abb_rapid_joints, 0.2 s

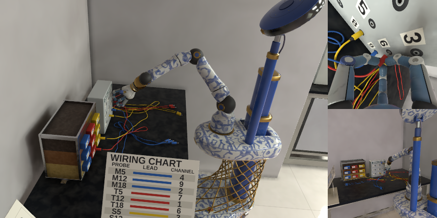R joints 52 43 53 95 99 -27 -62, 704 -173 105, 69 -16 -71, 16 -92 36, 12, tips 0 -16 132, 13 8 132, -9 7 132. Torso joints 468. Base. Camera 710 1411 990, -17 -85 -50, -99 15 7
MoveAbsJ [51.7,42.7,52.8,94.7,99.4,-26.7,-62.4], vmax, fine, tool0;
g_MoveTo 12.2;
Set_thumb [0.0,-16.0,132.1];
Set_index [12.7,7.8,131.8];
Set_middle [-9.0,7.1,132.2];
Set_torso [467.6];
Set_base [0.0,0.0,0.0];

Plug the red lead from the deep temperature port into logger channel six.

MoveAbsJ [51.4,42.9,52.9,94.2,99.7,-27.0,-62.8], vmax, fine, tool0;
g_MoveTo 0.0;
Set_thumb [0.0,-13.5,130.1];
Set_index [11.7,6.9,130.8];
Set_middle [-7.0,3.1,130.2];
Set_base [-0.1,0.0,0.0];
